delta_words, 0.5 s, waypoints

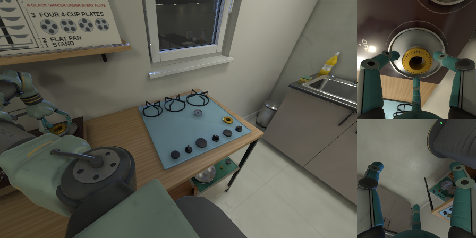R 454 255 -125, 0 100 0, -64 0 77, 142, tips 0 -82 147, 71 41 147, -71 41 147. L -598 445 462, 1 100 0, -96 1 29, 80, tips 0 48 146, 41 -24 146, -42 -24 146. Base. Head 50 40. Camera 558, 0 65 76, 100 0 0

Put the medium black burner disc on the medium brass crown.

R right 0 tipaway 0i500500500 L right 71 up 15 away 4 cw 4 close 10t500495500i496503500m505502500 B500500500
